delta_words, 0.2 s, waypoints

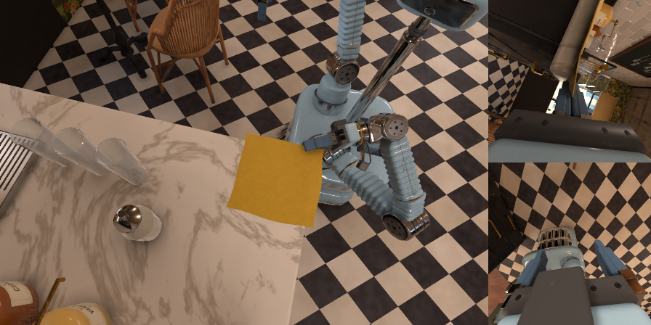R 81 692 906, 0 100 0, 25 0 97, 94. L 175 639 306, -97 11 -22, -6 -97 -23, 6. Camera 1581, 0 93 37, 100 0 0

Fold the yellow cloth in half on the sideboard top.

R right 0 L right 1 up 1 away 1 close 6
